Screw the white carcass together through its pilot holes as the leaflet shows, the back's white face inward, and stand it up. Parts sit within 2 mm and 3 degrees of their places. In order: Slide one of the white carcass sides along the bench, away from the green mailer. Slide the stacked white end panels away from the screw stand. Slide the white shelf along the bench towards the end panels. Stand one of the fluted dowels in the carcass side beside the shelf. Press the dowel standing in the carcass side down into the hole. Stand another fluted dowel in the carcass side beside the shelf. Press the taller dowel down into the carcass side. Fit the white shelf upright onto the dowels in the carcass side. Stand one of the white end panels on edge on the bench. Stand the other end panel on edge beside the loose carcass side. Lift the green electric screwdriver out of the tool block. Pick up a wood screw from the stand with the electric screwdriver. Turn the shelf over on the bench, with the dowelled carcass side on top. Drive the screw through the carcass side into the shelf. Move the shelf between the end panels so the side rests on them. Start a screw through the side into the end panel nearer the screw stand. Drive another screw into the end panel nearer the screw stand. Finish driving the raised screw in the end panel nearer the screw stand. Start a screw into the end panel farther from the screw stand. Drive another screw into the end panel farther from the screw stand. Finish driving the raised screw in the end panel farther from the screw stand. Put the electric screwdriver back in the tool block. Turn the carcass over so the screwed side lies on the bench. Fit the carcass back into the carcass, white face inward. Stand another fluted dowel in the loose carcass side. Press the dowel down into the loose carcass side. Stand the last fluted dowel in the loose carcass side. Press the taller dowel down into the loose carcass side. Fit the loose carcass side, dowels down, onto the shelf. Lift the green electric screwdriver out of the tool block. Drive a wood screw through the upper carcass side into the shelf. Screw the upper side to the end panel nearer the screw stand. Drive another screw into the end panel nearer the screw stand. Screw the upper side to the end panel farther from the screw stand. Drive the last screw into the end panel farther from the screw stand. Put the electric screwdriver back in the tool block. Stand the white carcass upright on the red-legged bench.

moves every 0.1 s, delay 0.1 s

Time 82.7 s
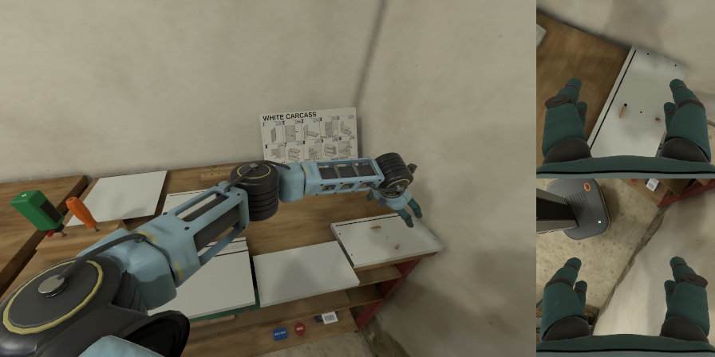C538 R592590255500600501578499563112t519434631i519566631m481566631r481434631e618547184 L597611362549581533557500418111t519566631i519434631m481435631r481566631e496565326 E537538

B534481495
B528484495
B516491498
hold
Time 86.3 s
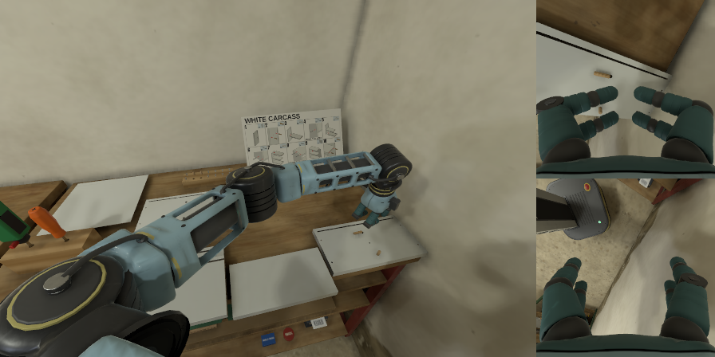C538 R591591255500600500578500563112t519434631i519566631m481566631r481434631e618547184 L580615354521596515578474556016t519517609i519484609m481484609r481516609e494567326 E537538

L488508496489467502500
L487509496490467503500
L488509497491466503500
L487509497491466503500
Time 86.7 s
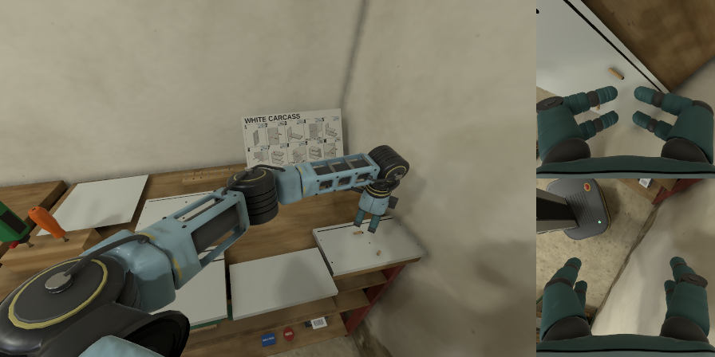C538 R591591255500600500578500563112t519434631i519566631m481566631r481434631e618547184 L577618353515598510554483583017t519517609i519483609m481483609r481517609e495568326 E537538

L487509498492466503500
L487510498492467504500
L487510498493468504500
L488510498494470504500
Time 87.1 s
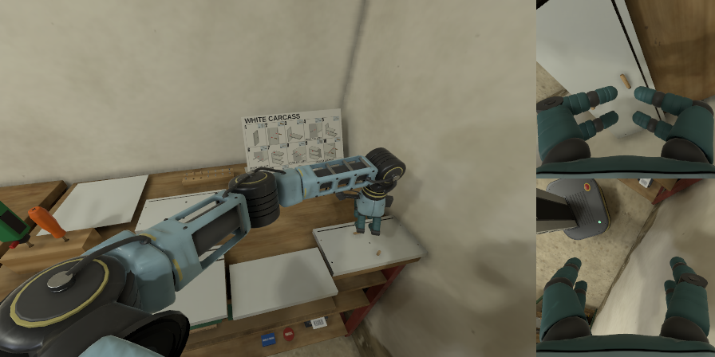C538 R591591255500600500578500563112t519434631i519566631m481566631r481434631e618547184 L573621352508599506520493598017t519517609i519483609m481483609r481517609e495569325 E537538

L489509498495473504500
L490508499496476504500
L491507499497480503500
L492505499498484503500
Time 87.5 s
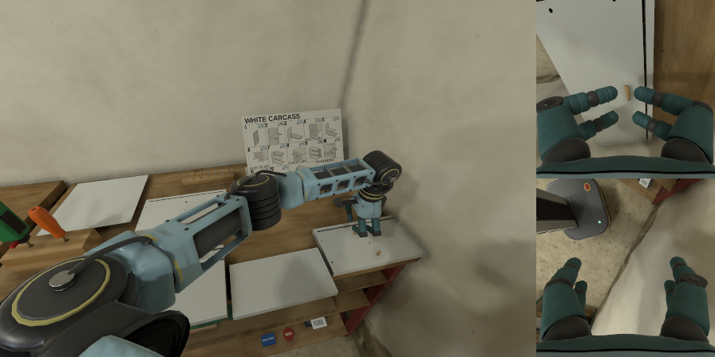C538 R591591255500600500578500563112t519434631i519566631m481566631r481434631e618547184 L570624352503600502491498600017t519517609i519483609m481483609r481517609e496570324 E537538

L494504499498488502500
L495502499499491502500
L496501499499495501500
L497500500
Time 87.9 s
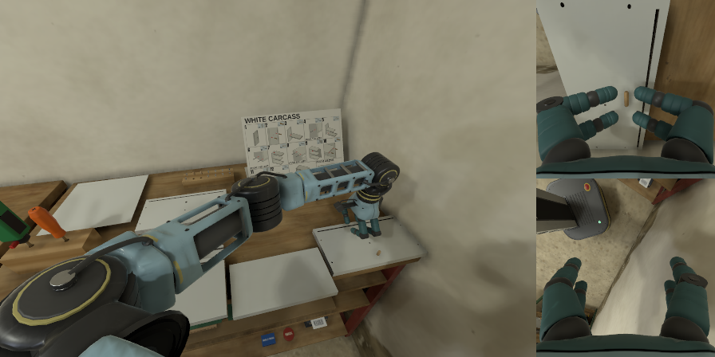C538 R591591255500600500578500563112t519434631i519566631m481566631r481434631e618547184 L569626351500600500478500598017t519517609i519483609m481483609r481517609e496571324 E537538

L498500500
hold
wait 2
L498503500
L497508500
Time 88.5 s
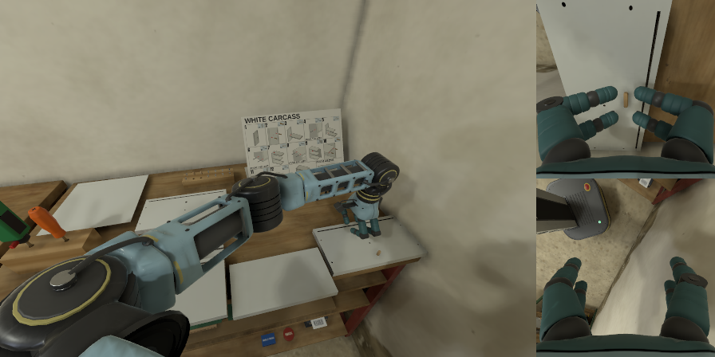C538 R591591255500600500578500563112t519434631i519566631m481566631r481434631e618547184 L568626352500600500477500597017t519517609i519483609m481483609r481517609e497571324 E537538

L497513500
L496515501
L497516501
L497516500
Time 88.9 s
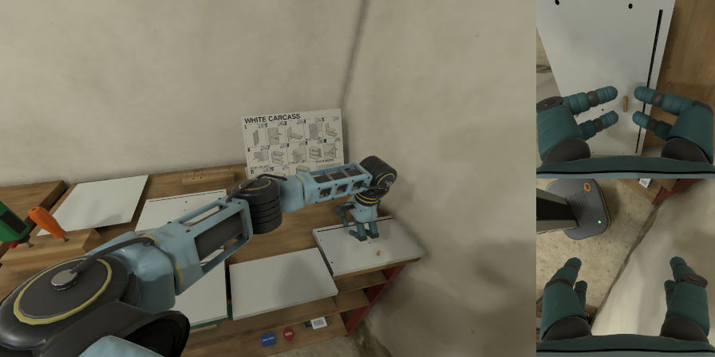C538 R591591255500600500578500563112t519434631i519566631m481566631r481434631e618547184 L568629352500600500477500597017t519517609i519483609m481483609r481517609e497572323 E537538

L498515500
L498513499
L499511500
L499509499
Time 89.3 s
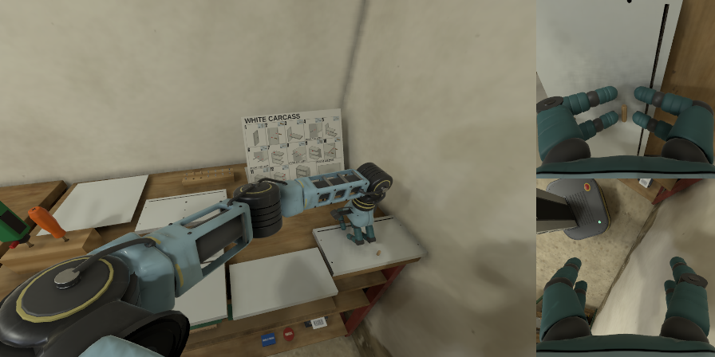C538 R591591255500600500578500563112t519434631i519566631m481566631r481434631e618547184 L568634352500600500477500597017t519517609i519483609m481483609r481517609e497574323 E537538

hold
hold
hold
L498502500500501500500
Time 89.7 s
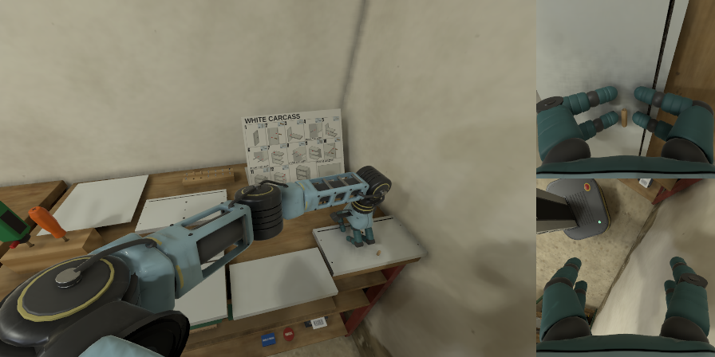C538 R591591255500600500578500563112t519434631i519566631m481566631r481434631e618547184 L568636352500600500477500597017t519517609i519483609m481483609r481517609e497575322 E537538

hold
hold
Lr500501501
Li500499501m500499501
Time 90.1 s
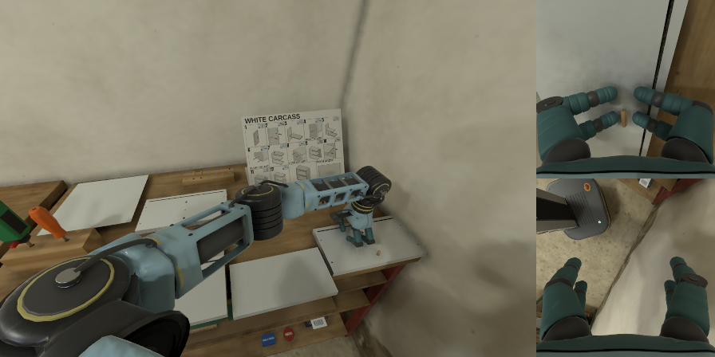C538 R591591255500600500578500563112t519434631i519566631m481566631r481434631e618547184 L568636352500600500478500597017t519517609i519483609m481483609r481516609e497575322 E537538

Lt500497501i500503501m500503501r500497501
Lt500495500i500504500m500504500r500496500
Li500505500m500505500r500495500
Lt500495500i500505500m500505500r500495500
